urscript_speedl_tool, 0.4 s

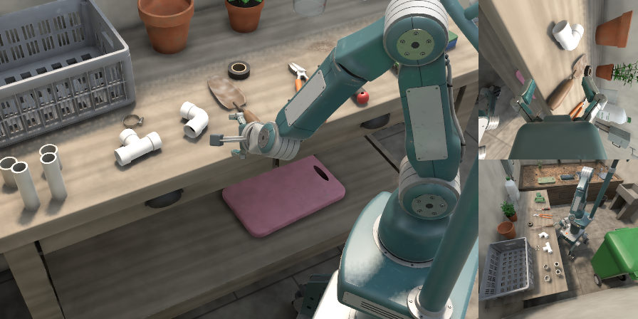R -5 951 1012, -47 56 68, -7 -80 60, 70. Base. Camera 1181, 1 71 70, 100 -1 0

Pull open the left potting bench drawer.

speedl(in_tool([0.127, -0.168, 0.027, -0.58, -0.04, -0.26]), a=5)
rq_move(1)
set_base([0.000, 0.000, 0.000])
